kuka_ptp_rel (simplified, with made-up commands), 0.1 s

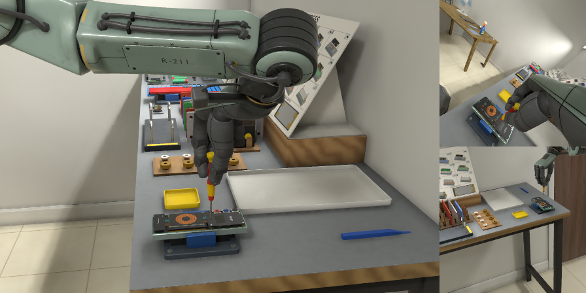R joints 38 40 48 41 -110 -112, 574 -229 143, -1 15 -99, 15 98 15, 1, tips 22 44 149, 32 66 150, 8 63 149, -14 51 70. Torso joints 824. Base. Camera 245 -787 425, 49 80 -35, 85 -52 0

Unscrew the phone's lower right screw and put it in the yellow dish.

PTP_REL {A1 0.76, A2 -2.77, A3 4.95, A4 1.58, A5 1.65, A6 5.26}
GRIP(0.0)
SET_thumb({thumb_x -0.2, thumb_y 1.2, thumb_z 0.3})
SET_index({index_x -0.9, index_y -1.1, index_z -0.1})
